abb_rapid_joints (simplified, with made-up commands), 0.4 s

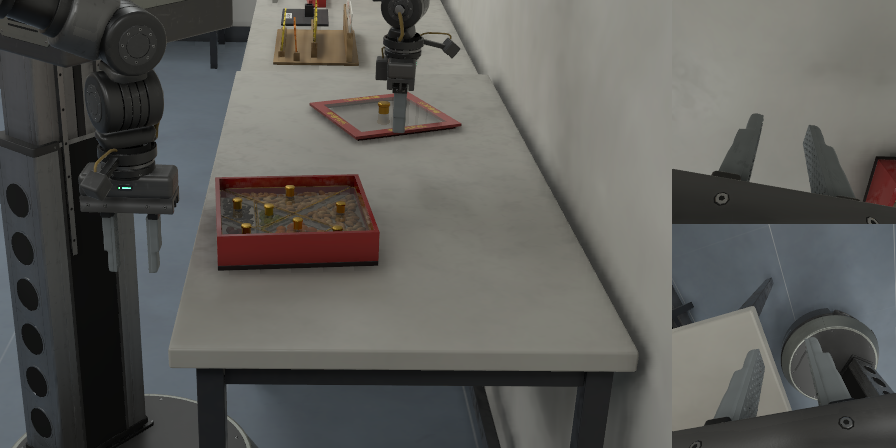R joints 103 47 -124 122 -65 -5 35, 426 -323 112, 0 0 -100, -81 -59 0, 38. L joints 99 64 -123 136 -70 -14 11, 332 384 98, -1 0 -100, 54 -84 0, 38. Torso joints 788. Base. Camera 1353 -1123 691, -56 73 -40, 79 62 2
T_ROB_R: MoveAbsJ [103.0,46.8,-123.7,122.2,-64.6,-4.8,35.4], v10, fine, tool0;
T_ROB_R: g_MoveTo 37.9;
T_ROB_L: MoveAbsJ [99.3,64.1,-122.7,135.6,-69.7,-13.7,10.7], v10, fine, tool0;
T_ROB_L: g_MoveTo 37.5;
Set_torso [787.7];
Set_base [0.0,0.0,0.0];

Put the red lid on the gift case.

T_ROB_R: MoveAbsJ [102.9,46.8,-123.8,122.2,-64.6,-4.8,35.4], v10, fine, tool0;
T_ROB_L: MoveAbsJ [102.3,88.0,-121.5,132.9,-75.6,-12.7,-15.3], v300, fine, tool0;
